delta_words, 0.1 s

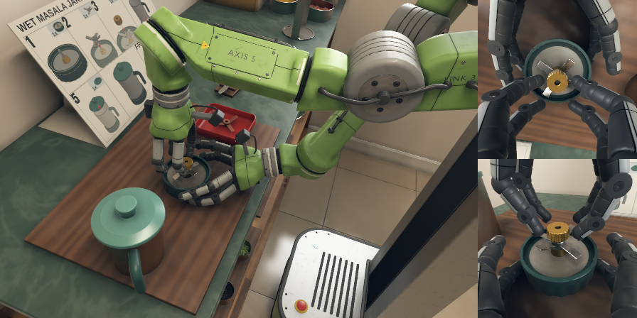R -60 528 471, -96 26 -1, -1 1 100, 126, tips 18 -73 147, 18 70 148, -18 56 146, -18 -51 146. L -89 493 475, 0 100 1, -17 1 -99, 32, tips 19 24 147, 18 -24 147, -18 -23 146, -18 23 146. Base. Camera 568, 5 71 70, 100 -7 0

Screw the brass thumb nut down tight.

R right 2 down 7 away 2 tipright 1t500500500i500500500m500475500r500524499 L right 1 down 1 near 9 ccw 31 close 1t500500500i500500500m500500500r500500500 B500500500
